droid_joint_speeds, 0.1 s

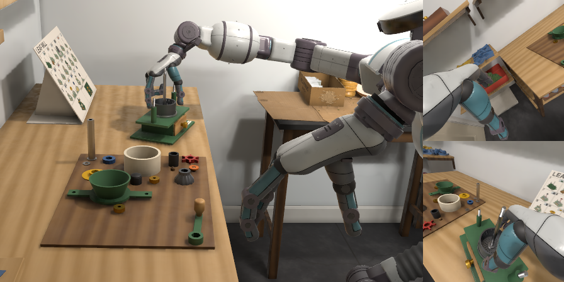R joints 109 72 -65 81 110 -67 -10, 783 -502 107, -15 32 -94, 93 36 -2, 59, tips 21 4 153, 21 112 155, 8 55 93. L joints 37 75 43 112 81 -100 12, 546 602 289, 0 0 -100, -100 0 0, 119, tips 21 13 152, 30 -130 154, 6 -130 154. Torso joints 284. Base. Camera 714 1248 665, -5 -93 -37, -100 4 5

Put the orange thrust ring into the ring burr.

[0.24, -0.06, 0.17, -0.07, -0.08, -0.37, 0.16, 0.50, 0.000, 0.000, 0.000, 0.000, 0.000, 0.000, 0.000, 0.000, 0.000, 0.00, 0.01, -0.01, 0.00, 0.00, 0.01, 0.01, 0.00, 0.000, 0.000, 0.000, 0.000, 0.000, 0.000, 0.000, 0.000, 0.000, 0.000, 0.000, 0.000, 0.00]
